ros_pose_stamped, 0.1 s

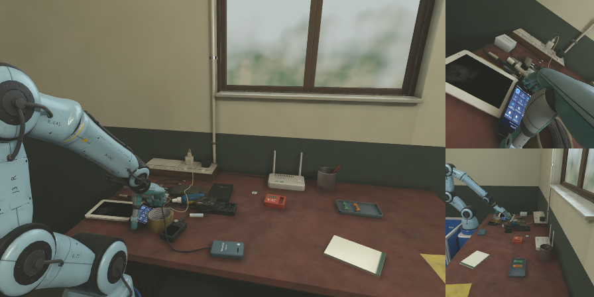R 577 51 16, -2 11 -99, 100 7 -1, 114, tips 18 -21 143, 25 131 144, 5 132 145, -15 131 142, -33 125 121. Camera -200 -428 565, 92 22 -33, 23 -97 0
pose: {position: {x: 0.5770, y: 0.0514, z: 0.0158}, orientation: {x: -0.683, y: -0.728, z: -0.036, w: 0.045}}
gripper: {position: 0.1142}
thumb: {thumb_x: 0.0177, thumb_y: -0.0207, thumb_z: 0.1425}
index: {index_x: 0.0251, index_y: 0.1313, index_z: 0.1443}
middle: {middle_x: 0.0048, middle_y: 0.1316, middle_z: 0.1450}
ring: {ring_x: -0.0147, ring_y: 0.1311, ring_z: 0.1418}
little: {little_x: -0.0332, little_y: 0.1248, little_z: 0.1212}

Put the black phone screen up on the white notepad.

thumb: {thumb_x: 0.0177, thumb_y: -0.0237, thumb_z: 0.1405}
index: {index_x: 0.0251, index_y: 0.1262, index_z: 0.1473}
middle: {middle_x: 0.0048, middle_y: 0.1276, middle_z: 0.1480}
ring: {ring_x: -0.0147, ring_y: 0.1268, ring_z: 0.1437}
little: {little_x: -0.0332, little_y: 0.1245, little_z: 0.1218}
